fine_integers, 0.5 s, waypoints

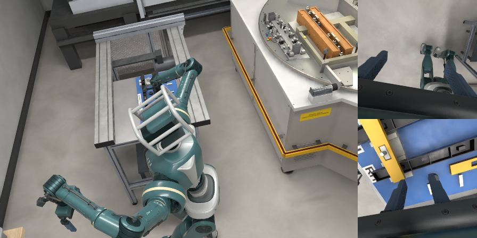R 192 -608 96, 0 -1 -100, 14 -99 1, 42. L 366 317 447, 0 0 -100, 0 -100 0, 110. Base. Camera -219 858 1560, 15 -67 -73, -99 -7 -14
19199,-60778,9611,31282,2132,-18,4228,36590,31657,44679,31415,16,2,11000,0,0,0

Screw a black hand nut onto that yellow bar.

16011,-64955,9201,31433,995,-90,4228,36610,31656,44673,31412,19,-13,11000,51,23,4
